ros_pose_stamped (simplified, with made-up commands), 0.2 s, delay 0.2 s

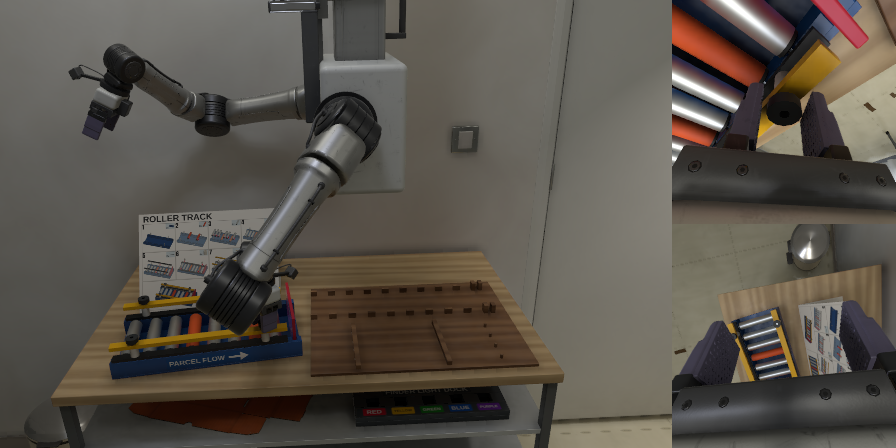R 635 -90 540, 50 0 -87, 0 -100 0, 94. L 244 132 103, 0 0 -100, -57 82 1, 37. Base. Camera 95 1270 810, -2 -93 -37, -100 4 -3
right_pose: {position: {x: 0.6350, y: -0.0903, z: 0.5397}, orientation: {x: -0.966, y: 0.002, z: -0.257, w: 0.001}}
right_gripper: {position: 0.0940}
left_pose: {position: {x: 0.2444, y: 0.1319, z: 0.1033}, orientation: {x: 0.301, y: -0.954, z: -0.002, w: 0.002}}
left_gripper: {position: 0.0371}
base: {forward: 0.0000, left: 0.0000, turn_left: 0.000}

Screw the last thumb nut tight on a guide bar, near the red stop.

right_pose: {position: {x: 0.6350, y: -0.0901, z: 0.5397}, orientation: {x: -0.966, y: 0.002, z: -0.258, w: 0.001}}
left_pose: {position: {x: 0.2443, y: 0.1312, z: 0.1032}, orientation: {x: 0.661, y: -0.750, z: -0.001, w: 0.002}}
base: {forward: -0.0001, left: 0.0000, turn_left: 0.000}
